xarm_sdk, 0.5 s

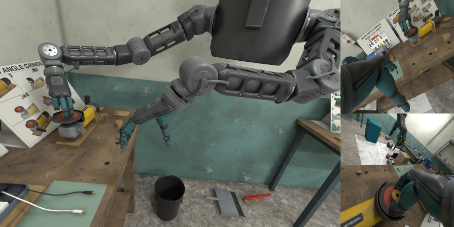R 551 -553 131, 3 2 -100, 48 88 3, 35, tips 15 21 125, 24 71 126, 6 72 125, -10 40 66. L 577 -175 164, 0 0 -100, -46 89 0, 96, tips 15 12 123, 21 -106 124, 4 -106 125, -13 -107 122. Base. Camera 890 15 427, -83 -35 -43, -43 90 10
right.set_servo_cartesian([550.8, -552.8, 131.0, 178.3, 0.8, 151.1])
right.set_gripper_position(311)
right.move_thumb(14.7, 21.4, 124.6)
right.move_index(23.6, 71.5, 125.5)
right.move_middle(6.0, 71.7, 125.5)
right.move_ring(-9.8, 40.1, 66.1)
left.set_servo_cartesian([577.2, -175.1, 163.6, 179.7, 0.1, -152.4])
left.set_gripper_position(850)
left.move_thumb(15.1, 12.0, 123.1)
left.move_index(21.1, -105.7, 124.2)
left.move_middle(4.0, -106.2, 125.3)
left.move_ring(-12.5, -106.9, 121.5)
base.move(0.0, 0.0, 0.0)

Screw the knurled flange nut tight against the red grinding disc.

right.set_servo_cartesian([550.5, -553.1, 130.2, 178.4, 0.6, 148.4])
right.set_gripper_position(122)
right.move_thumb(17.7, 51.1, 115.4)
right.move_index(22.4, 55.8, 121.8)
right.move_middle(6.0, 56.9, 120.2)
right.move_ring(-9.8, 40.1, 63.6)
left.set_servo_cartesian([577.0, -174.8, 163.6, 179.7, 0.1, -152.4])
base.move(0.0, 0.1, 0.0)
